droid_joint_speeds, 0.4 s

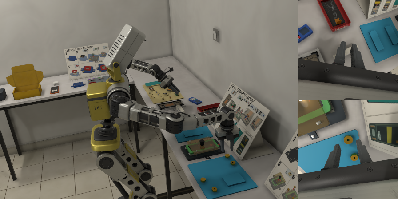R joints 78 35 -83 54 -98 84 -73, 579 -298 843, 0 0 -100, 100 3 0, 38. L joints 17 91 -26 132 -111 39 22, 425 277 948, 63 -33 -70, -47 -88 0, 14. Torso joints 379. Base. Camera 120 -1704 1835, 5 91 -42, 99 -10 -10

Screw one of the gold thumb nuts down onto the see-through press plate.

[-0.10, -0.04, -0.02, -0.09, -0.02, -0.11, -0.04, 0.66, 0.00, 0.00, 0.00, 0.00, 0.00, 0.00, 0.00, 0.87, 0.000, 0.000, 0.000, 0.000]
